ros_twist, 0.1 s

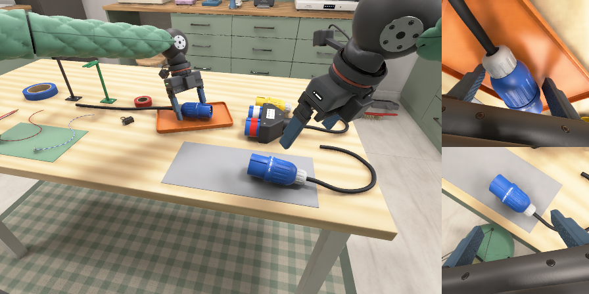R 546 19 972, 20 28 -94, 81 -59 0, 103. L 763 379 826, -16 -30 -94, 88 -47 0, 87. Camera 142 34 1221, 74 29 -61, 36 -93 0

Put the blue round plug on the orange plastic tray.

right_twist: {linear: {x: 0.000, y: 0.000, z: 0.000}, angular: {x: 0.00, y: 0.00, z: 0.00}}
right_gripper: {position: 0.103}
left_twist: {linear: {x: 0.024, y: 0.056, z: 0.169}, angular: {x: 0.00, y: 0.00, z: 0.00}}
left_gripper: {position: 0.087}
